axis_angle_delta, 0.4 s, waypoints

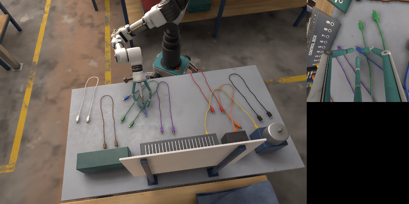R 157 -707 41, 43 -56 -71, -43 56 -71, 28, tips 0 -20 199, 17 10 200, -18 10 200. Base. Camera 506 -1121 1039, -27 40 -87, 88 47 -6

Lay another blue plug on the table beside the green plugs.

position: 1.1 -1.6 -2.7; rotation: 0.18 0.00 -0.98 0.9; gripper: 1.6; thumb: 0.0 0.7 0.0; index: -0.6 -0.4 0.0; middle: 0.6 -0.3 0.0
base: 0.0 0.0 0.0
